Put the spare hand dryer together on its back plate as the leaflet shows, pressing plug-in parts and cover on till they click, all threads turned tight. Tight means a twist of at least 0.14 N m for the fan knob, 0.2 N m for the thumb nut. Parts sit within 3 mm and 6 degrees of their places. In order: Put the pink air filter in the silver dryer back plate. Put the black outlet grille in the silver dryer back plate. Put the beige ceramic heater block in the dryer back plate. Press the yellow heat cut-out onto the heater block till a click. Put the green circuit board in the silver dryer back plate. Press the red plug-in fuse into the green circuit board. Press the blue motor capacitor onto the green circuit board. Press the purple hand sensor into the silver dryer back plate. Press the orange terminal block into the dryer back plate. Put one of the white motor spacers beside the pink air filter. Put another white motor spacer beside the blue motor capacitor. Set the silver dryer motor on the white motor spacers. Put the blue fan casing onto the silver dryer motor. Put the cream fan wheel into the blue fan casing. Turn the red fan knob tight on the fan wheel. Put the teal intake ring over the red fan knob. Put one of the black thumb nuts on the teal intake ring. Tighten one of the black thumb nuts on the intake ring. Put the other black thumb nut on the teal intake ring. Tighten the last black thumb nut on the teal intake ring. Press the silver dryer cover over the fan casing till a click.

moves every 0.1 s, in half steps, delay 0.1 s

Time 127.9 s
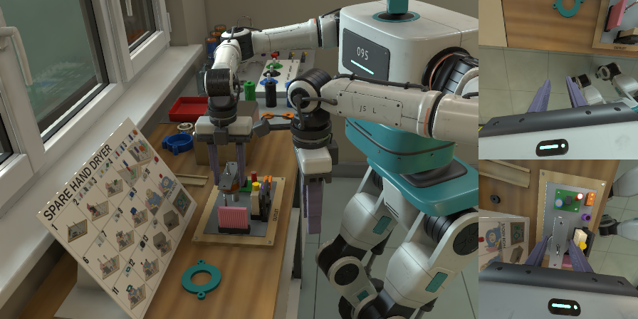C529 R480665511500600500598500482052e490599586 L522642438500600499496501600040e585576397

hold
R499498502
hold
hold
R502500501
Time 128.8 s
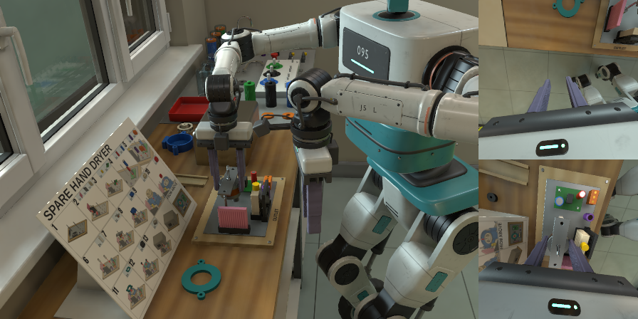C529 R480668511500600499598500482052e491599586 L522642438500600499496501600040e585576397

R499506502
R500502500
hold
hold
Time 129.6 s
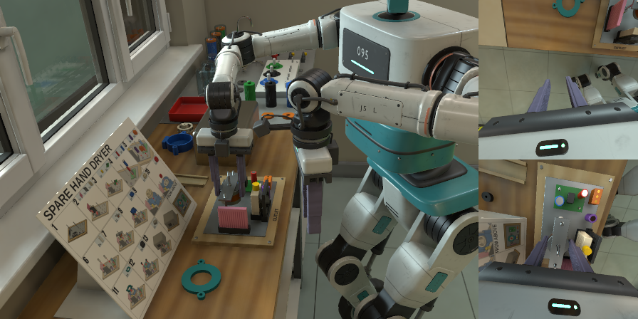C529 R480674511500600499598500482052e491602586 L522642438500600499496501600040e585576397

R502534501
R500524500
R500516500
R501508498
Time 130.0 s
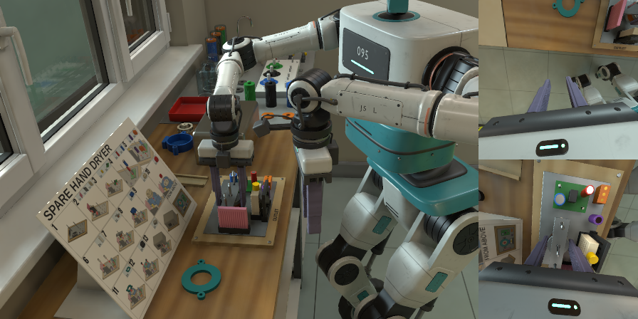C529 R480680511500600500598500482052e491606586 L522642438500600499496501600040e585576397

hold
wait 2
R500504500500500500511
hold
hold
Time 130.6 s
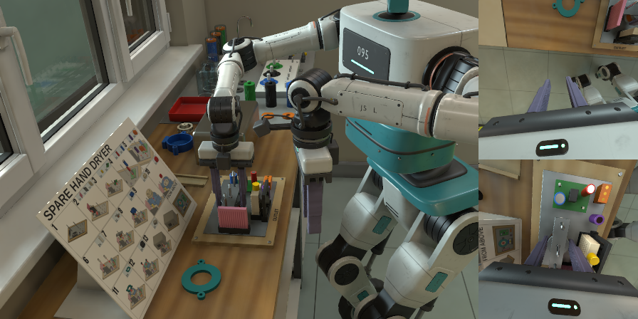C529 R480680511500600499598500482052e491606585 L522642438500600499496501600040e585576397

hold
hold
hold
R500494500
R499484502
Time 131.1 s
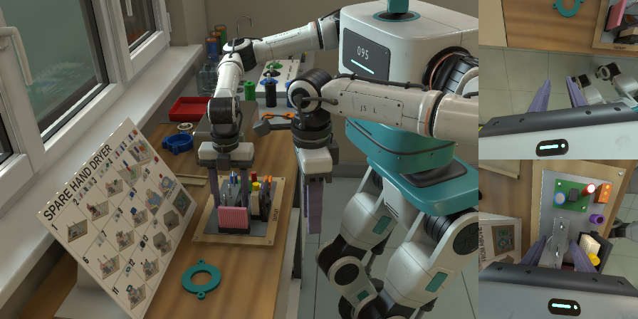C529 R480681511500600499598500482063e491606585 L522642438500600499496501600040e585576397

R499468502
R500450500
R500436500
R500430500
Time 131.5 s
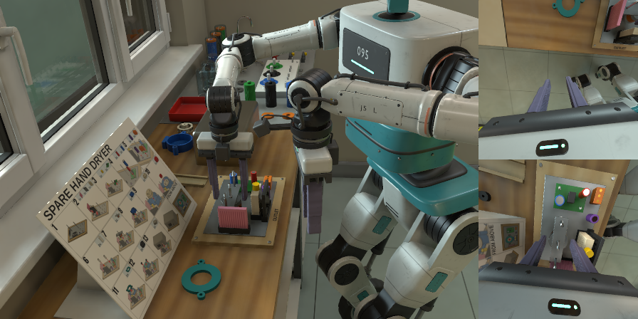C529 R480670511500600499598500482063e491601586 L522642438500600499496501600040e585576397

R500434504503502499500
R497438512503508499500
R486452531500520500500
R474474559500536500500
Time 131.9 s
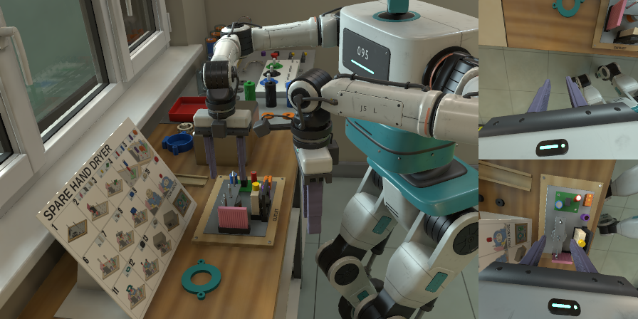C529 R479657514500600500597500475063e490595589 L522642438500600499496501600040e585576397

R465490581500548500540
R459498593500556500540
R457502599501560498540
R457502599501560498540
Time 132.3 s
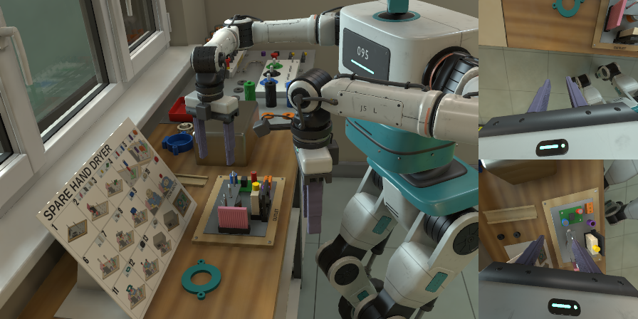C529 R470656534500600500578500438095e493594606 L522642438500600499496501600040e585576397

R457502599500558500524
R457502599500558500500
R457502599500560500500
R455502598502560501500
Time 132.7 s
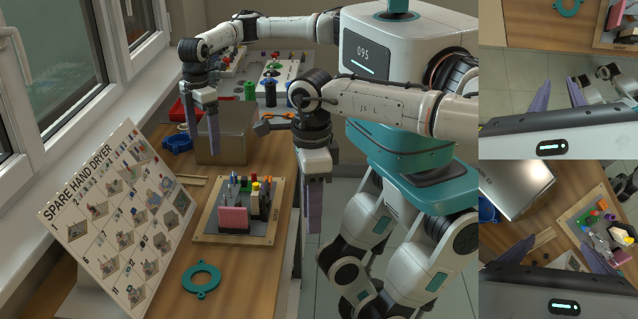C529 R461656556500600499543499410119e499595621 L522642438500600499496500600040e585576397

R456502596502560501500e526494546
R458502597500560500500e524490541
R457502599500560500500
R457502599502558501500
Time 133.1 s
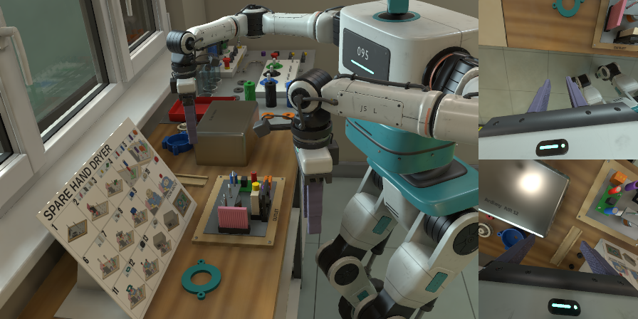C529 R451657578500600499497499400119e505594631 L522642438500600499496501600040e585576397

R458508597503556499500
R459516593502556501500
R463534584502552501500
R467556575500546500500
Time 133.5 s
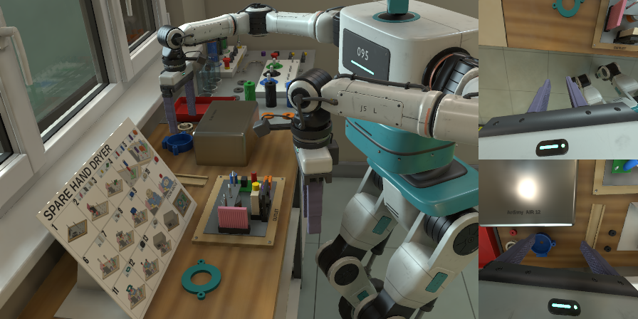C529 R442661598500600500456500410119e508595635 L522642438500600499496501600040e585576397

R470570568500540500500
R473574562502536501500
R477564547501530503500
R485542530501520503500
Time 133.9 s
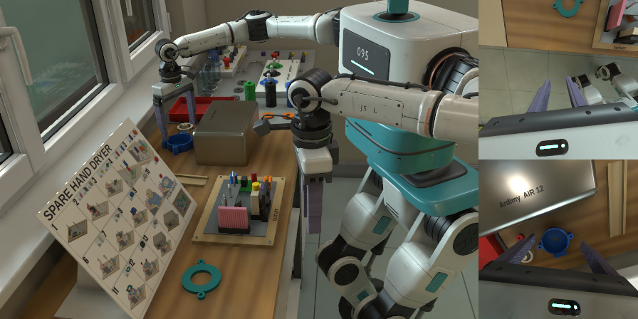C529 R436676611501600499433500426119e507600634 L522642438500600499496501600040e585576397

R493522516502510501500
hold
hold
hold
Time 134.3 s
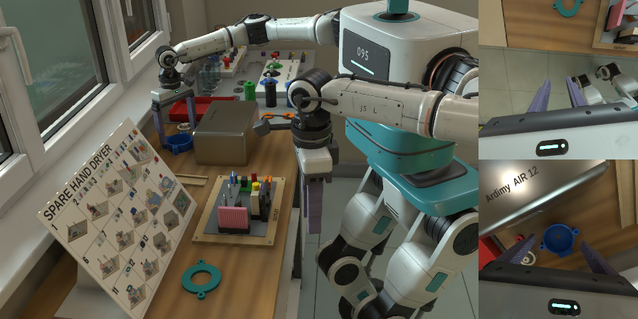C529 R436679613500600500430500429119e507601633 L522642438500600499496501600040e585576397

hold
R500508500
R500516500
R500526500
R500532500
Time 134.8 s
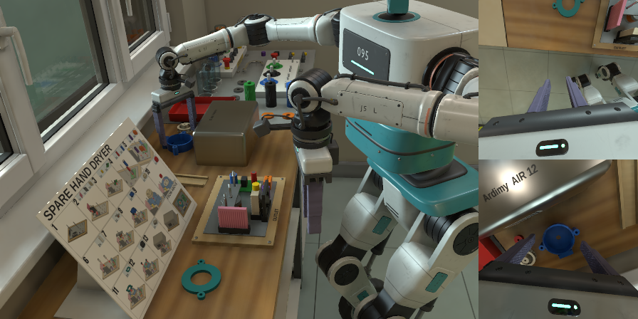C529 R435681614500600500430500429119e507603633 L522642438500600499496501600040e585576397

R501528498
R501520498499498502500
R500510500
R500502500500500500500
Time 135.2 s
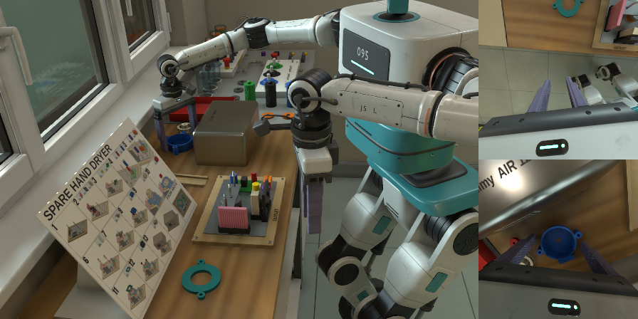C529 R436687613500600500430500428119e507604633 L522642438500600499496501600040e585576397

hold
R498500499500500500460
hold
R500500500
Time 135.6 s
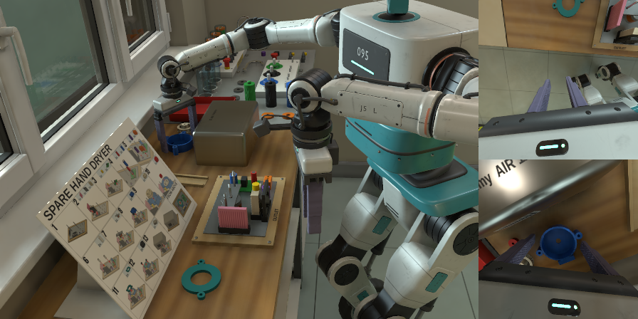C529 R435687613500600500430500428119e507604632 L522642438500600499496501600040e585576397

hold
hold
hold
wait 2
R500490500500500500490
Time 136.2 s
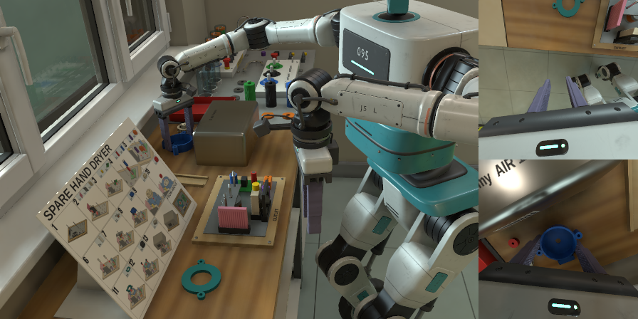C529 R436687613500600500430500428086e507604633 L522642438500600499496501600040e585576397

R501478498
R503456493500494500500
R506436485500486500500
R512420473500474500500
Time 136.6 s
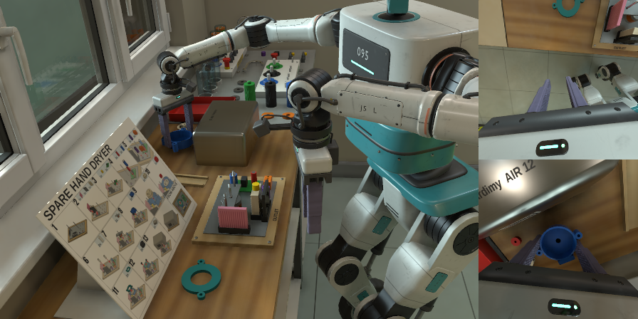C529 R436680612500600500433500426086e508601634 L522642438500600499496501600040e585576397

R518414460500464500500
R522414451501458498500e499466502
R523422447501454498500
R528444436499444497500
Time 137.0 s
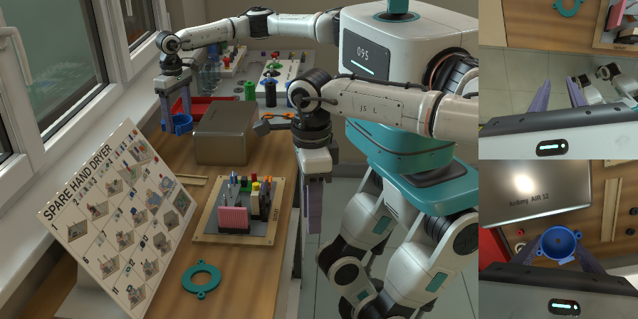C529 R439663605499600500452500412086e508596636 L522642438500600499496501600040e585576397

R533468425498434499500
R538486414500426500500
R540496408500422500500
R541500407499420497500
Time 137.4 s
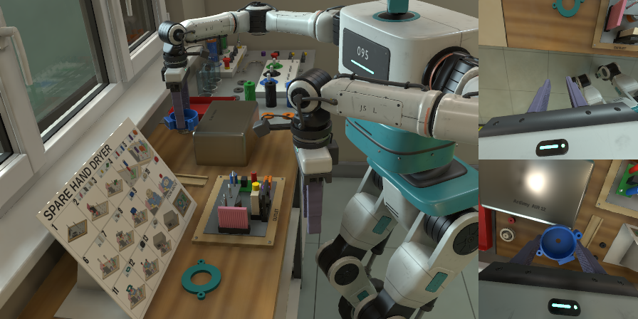C529 R447655586499600500507500400086e506594632 L522642438500600499496501600040e585576397

R540500408499420497500
R540502408498420499500
R540502408500420500500
R540502408500418500500e475494457
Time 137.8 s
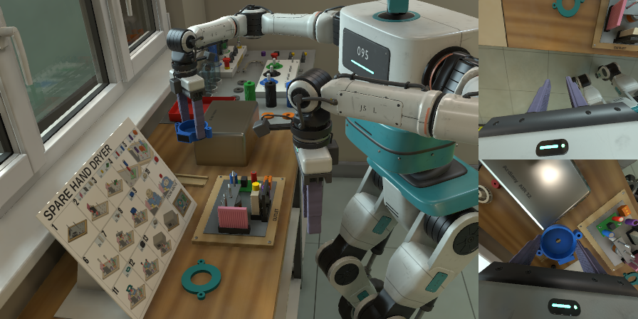C529 R456655566500600500563500423086e500594624 L522642438500600499496501600040e585576397

R540502408498418499500
R540500408498420499500
R540502408500420500500
R540502408500420500500
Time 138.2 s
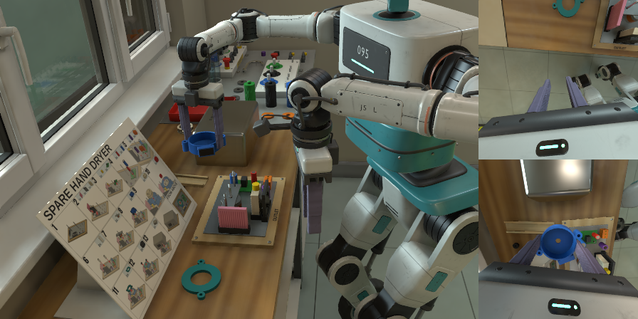C529 R465656545500600500597500475086e495594612 L522642438500600499496501600040e585576397

R540502408498420499500
R540502408498420499500
R539502410500420500500
R537504416500426500500
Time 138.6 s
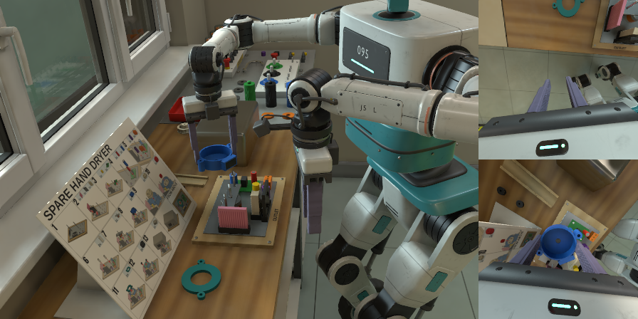C529 R474656525500600500593500536086e491594596 L522642438500600499496501600040e585576397

R530506426498436499500
R521508452498456499500
R510508476500478500500
R504504491
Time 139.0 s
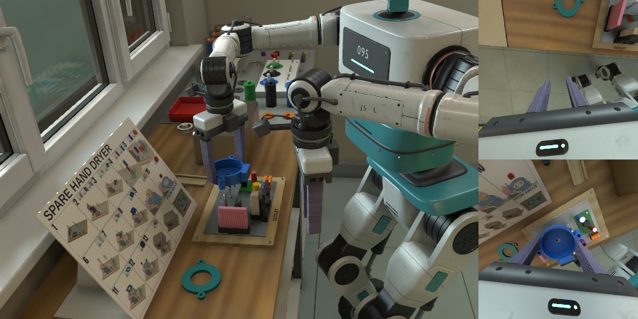C529 R480658512500600501571499570086e490595585 L522642438500600499496501600040e585576397

hold
R500500500498500499500
hold
hold
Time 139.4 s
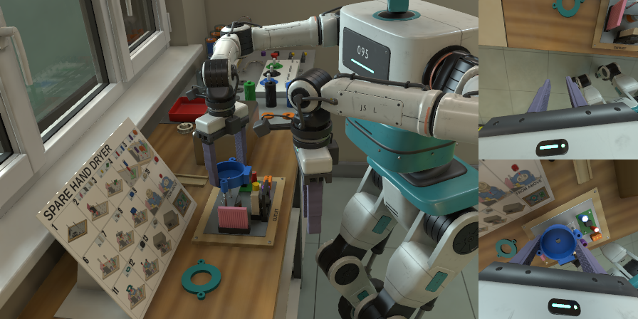C529 R480658511501600500570500571086e490595585 L522642438500600499496501600040e585576397

R499502502
R499506502501500503500
R499512502
R500514500
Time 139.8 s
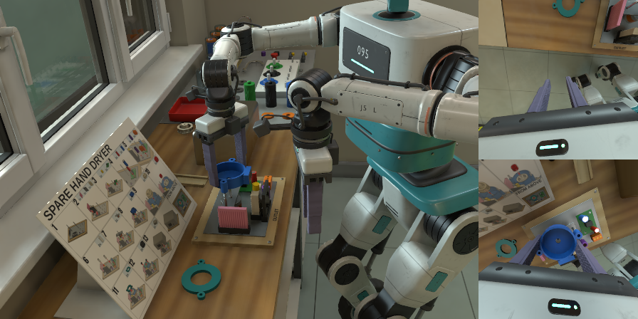C529 R480659511500600500570500571086e490595585 L522642438500600499496501600040e585576397

R500514500
R500510500
hold
hold
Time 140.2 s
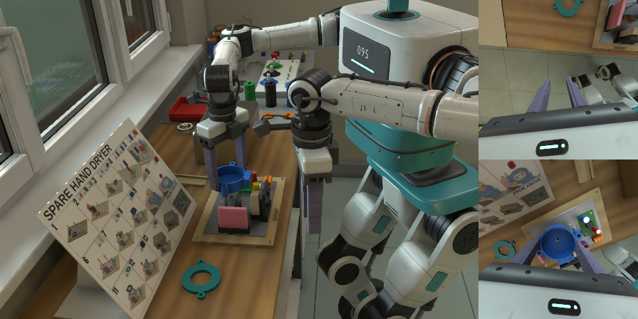C529 R480662511500600500570500571086e490597585 L522642438500600499496501600040e585576397

hold
R500514500
R500528500
R500540500
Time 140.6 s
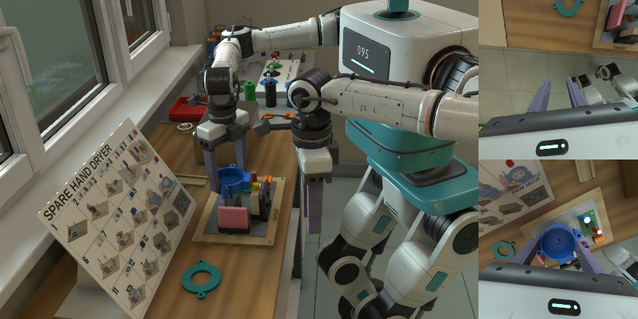C529 R480664511500600500570500571086e490597585 L522642438500600499496501600040e585576397

R500542500
R500532500
R500518500
hold
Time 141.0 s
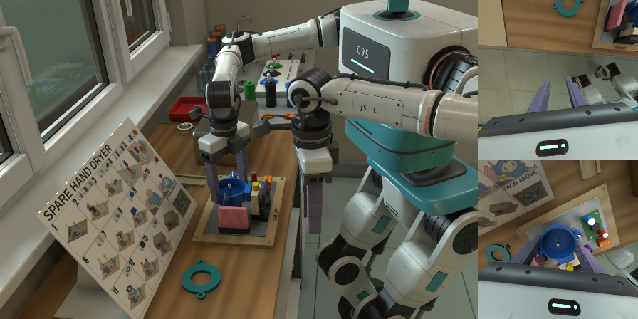C529 R480672511500600500570500571086e491601585 L522642438500600499496501600040e585576397

R500502500
hold
hold
R500502500500500500513
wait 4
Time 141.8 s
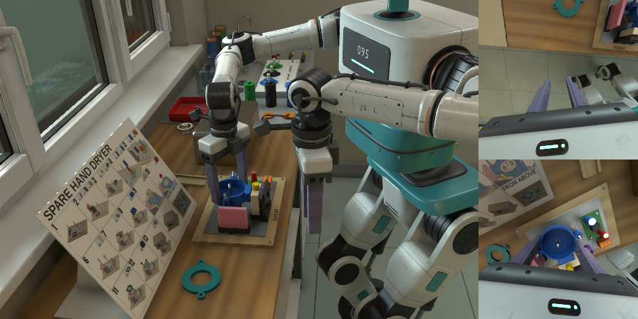C529 R480672511500600500570500571099e491602585 L522642438500600499496501600040e585576397

hold
R500494500
R500486500
R500470500
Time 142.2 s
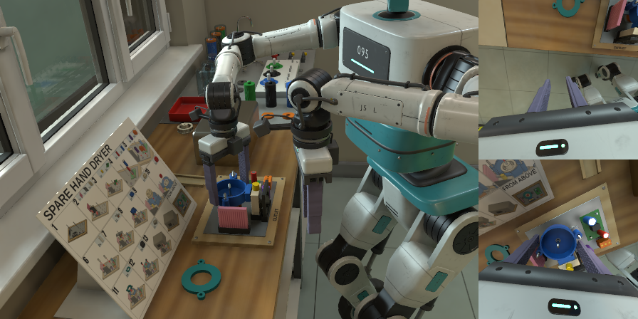C529 R480670511500600500570500571099e491601585 L522642438500600499496501600040e585576397

R499452502
R494446515
R489454535
R481470559500498500460
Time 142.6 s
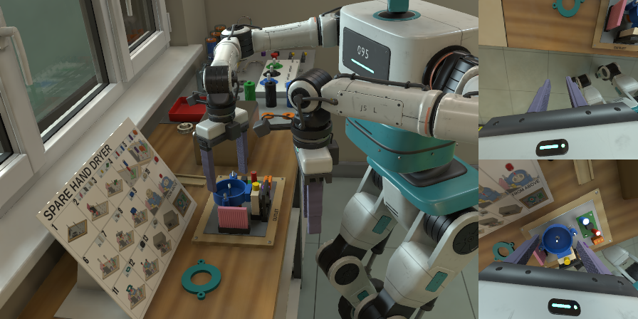C529 R479660515499600500570500571099e490596589 L522642438500600499496501600040e585576397

R473484582500498500460
R469492596501500498460
R468496599501500498460
R468498599
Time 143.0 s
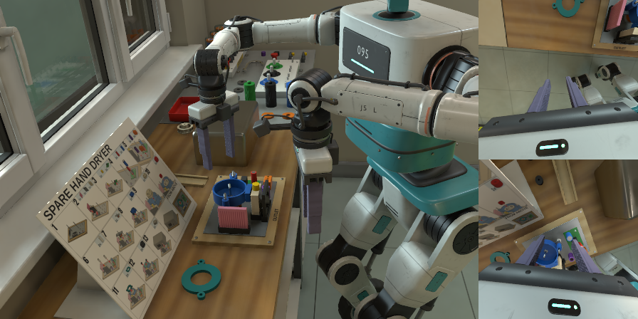C529 R472658535500600500570500572059e493595607 L522642438500600500496500600040e585576397

R468498597
R468498597
R468498597
R468500599
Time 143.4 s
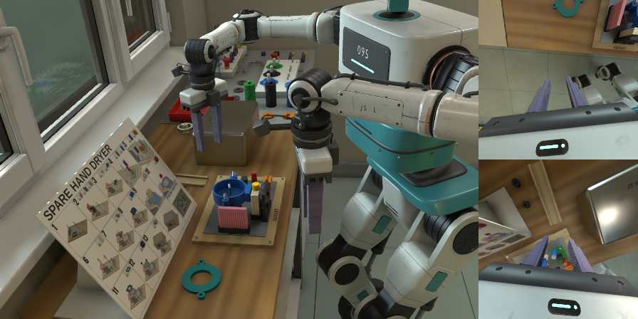C529 R465657556500600500569500572053e500595623 L522642438500600500496500600040e585576397

R468500599e535490559
R468500597502498501500
R468498597
R468500599
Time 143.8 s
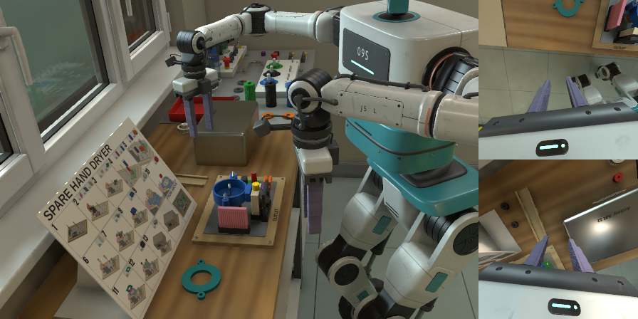C529 R458657578500600500569500573053e507594635 L522642438500600500496500600040e585576397

R468500599
R468500599
R468500597
R468500597
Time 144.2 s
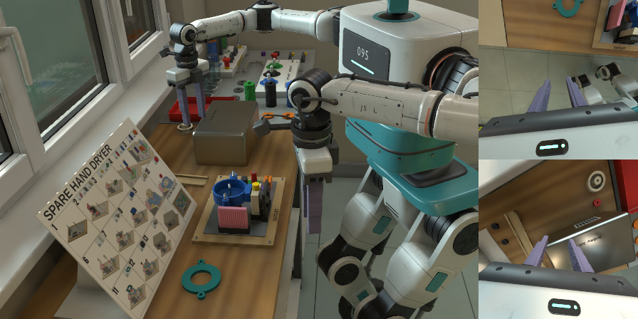C529 R451657600500600500569500573053e514594641 L522642438500600499496501600040e585576397

R467500597
R467508595
R471522592500498500500
R473538586
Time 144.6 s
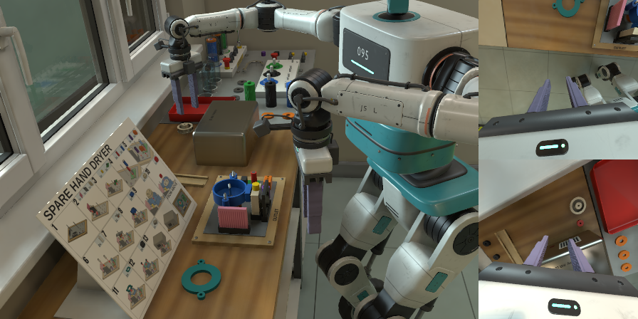C529 R444659621501600500568500573053e516594643 L522642438500600499496501600040e585576397

R473554578
R475564572
R477566568
R480554557
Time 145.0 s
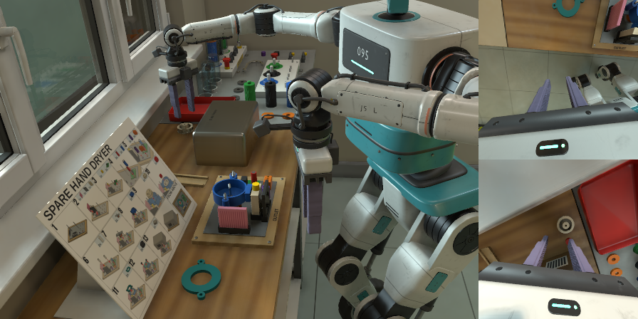C529 R439672638501600499568500573053e513598641 L522642438500600499496501600040e585576397

R485538539
R491520520
R497506507
hold
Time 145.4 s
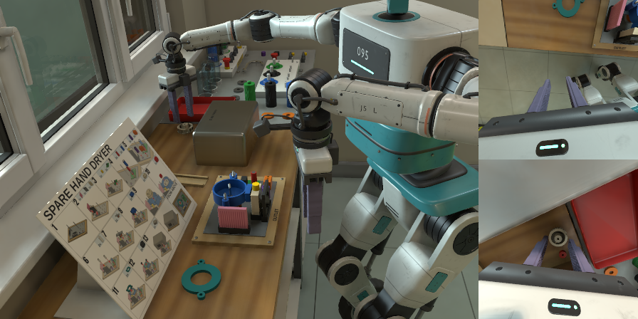C529 R437677643500600500568500573053e511600638 L522642438500600499496501600040e585576397

R500500500
hold
R500504500
R500510500
R500518500
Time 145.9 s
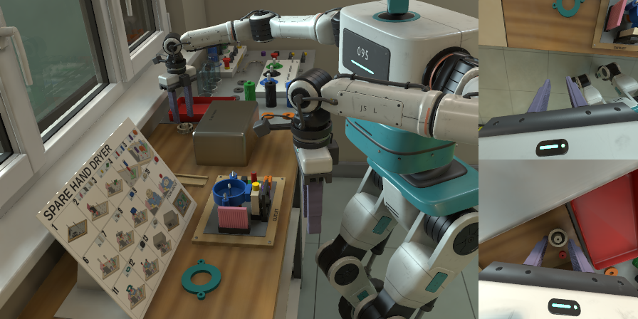C529 R437678643500600500568500573053e511601638 L522642438500600499496501600040e585576397

R498524499
R499524497
R501520498
R500514500
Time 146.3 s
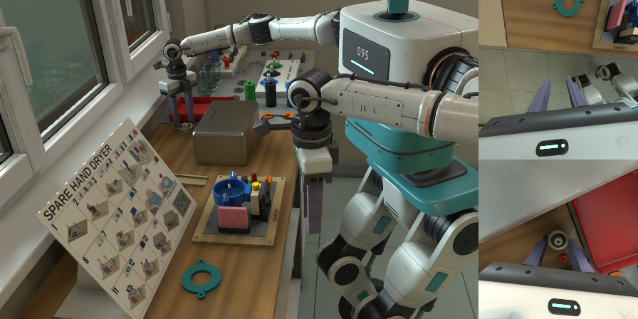C529 R437683643500600500568500573053e511603637 L522642438500600499496501600040e585576397

Re498494499
hold
hold
R502500501500500500460
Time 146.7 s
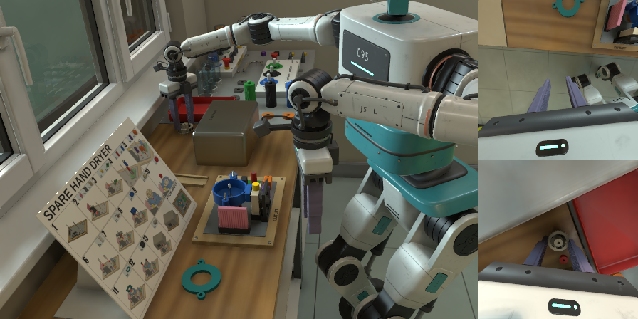C529 R437684643500600500568500573053e510602637 L522642438500600499496501600040e585577397

hold
R500500500
hold
hold
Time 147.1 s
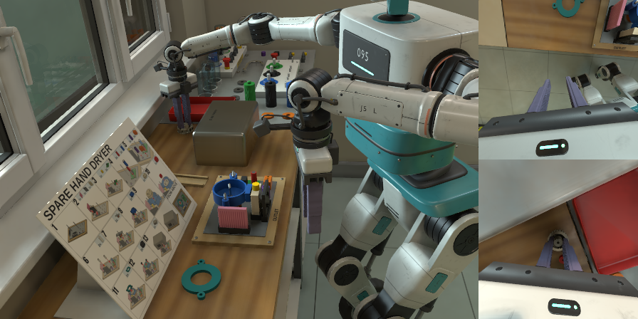C529 R437684643500600500568500573021e510602637 L522642438500600499496501600040e585577397

hold
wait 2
R500490500
R501476498
R506458487
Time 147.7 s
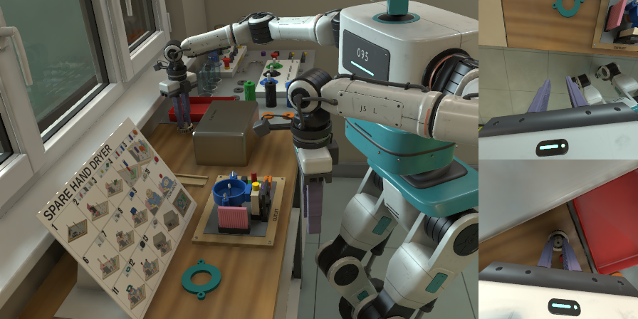C529 R437682643500600500568500573021e511601638 L522642438500600499496501600040e585577397

R509444469500498500500
R517438446500496500500
R522438429500494500500
R526438420
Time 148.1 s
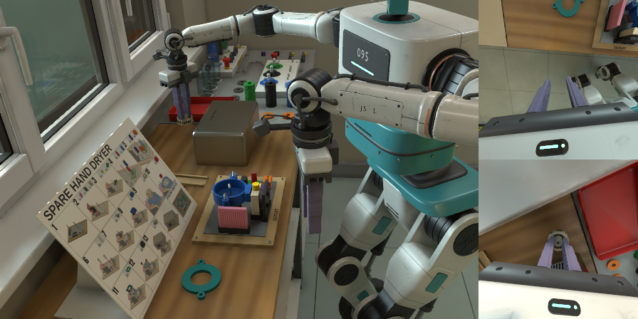C529 R440669632499600501566500575021e515596643 L522642438500600499496501600040e585577397

R528438416498496499500
R529440414498494499500
R529446414499494497500
R531460409499494497500
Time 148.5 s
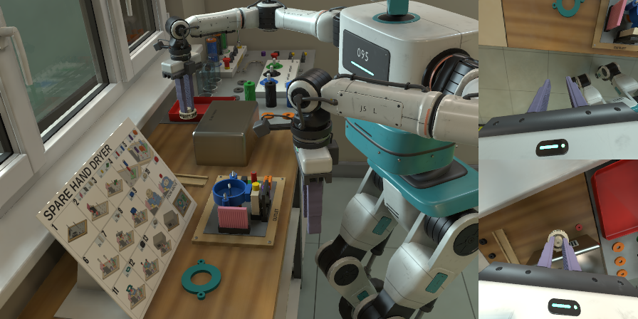C529 R447656614499600501563500578021e516593644 L522642438500600499496501600040e585577397

R532476403498494499500
R532490401498494499500e480492480
R533498399499494497500e476492474
R532500396500494500500
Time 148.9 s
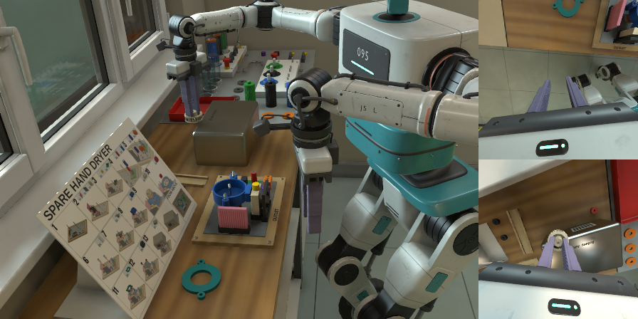C529 R454652592500600500560500580021e512592639 L522642438500600499496501600040e585576397

R532500396500494500500
R534500397498494499500
R534502397498492499500
R534502397498492499500
